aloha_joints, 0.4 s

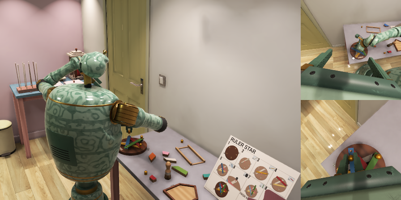R joints 67 12 -82 92 70 -88 -108, 497 43 102, 35 23 -91, 54 -84 -1, 17. L joints 80 66 -36 134 128 -102 -129, 403 208 435, 48 -45 -75, -73 -68 -6, 110. Torso joints 346. Base. Camera -950 -943 970, 82 46 -34, 50 -87 2
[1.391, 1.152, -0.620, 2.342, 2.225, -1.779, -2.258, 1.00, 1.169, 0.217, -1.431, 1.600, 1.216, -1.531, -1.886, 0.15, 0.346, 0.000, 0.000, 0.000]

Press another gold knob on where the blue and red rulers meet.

[1.391, 1.152, -0.619, 2.342, 2.225, -1.778, -2.258, 1.00, 1.149, 0.209, -1.440, 1.573, 1.185, -1.498, -1.907, 0.00, 0.346, 0.000, 0.000, 0.000]
